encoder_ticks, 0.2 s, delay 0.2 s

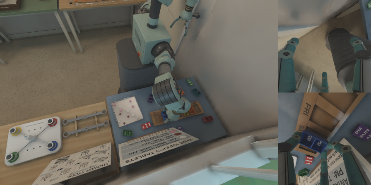R joints 46 132 -102 136 -121 53 -92, 17 -528 59, -12 -5 -99, -3 -100 6, 54, tips 0 -75 147, 13 7 147, -14 7 146. L joints 109 34 -79 123 -106 122 -39, 353 119 295, 0 0 -100, 0 -100 0, 142, tips 0 82 147, 71 -41 147, -71 -41 147. Torso joints 322. Base. Camera -325 -693 959, 20 43 -88, 95 -30 7
2566,3549,892,3599,670,2648,1006,54,0,-75,147,13,7,147,-14,7,146,3293,2431,1150,3453,838,3437,1608,142,0,82,147,71,-41,147,-71,-41,147,322,0,0,2048

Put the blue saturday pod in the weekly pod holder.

2575,3548,880,3601,650,2638,1014,39,0,-54,151,12,-6,143,-14,-6,142,3293,2431,1150,3453,838,3437,1608,142,0,82,147,71,-41,147,-71,-41,147,322,0,0,2048
